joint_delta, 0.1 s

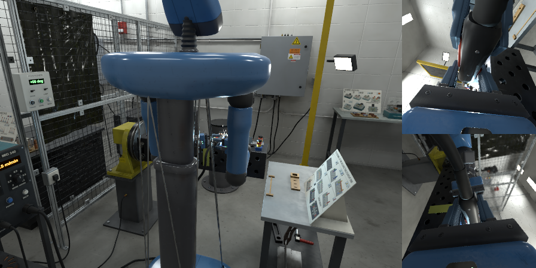R joints -1 -8 106 82 -66 9, 476 -5 250, 40 91 -7, 0 7 100, 39. L joints -3 4 88 95 -63 1, 550 -8 249, 41 -91 8, 0 -9 -100, 46. Torso joints 657. Base. Camera -937 -372 791, 90 29 -31, 31 -95 1

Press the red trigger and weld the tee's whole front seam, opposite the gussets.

R504500500509495496490 L497500497503503493491 B500500500
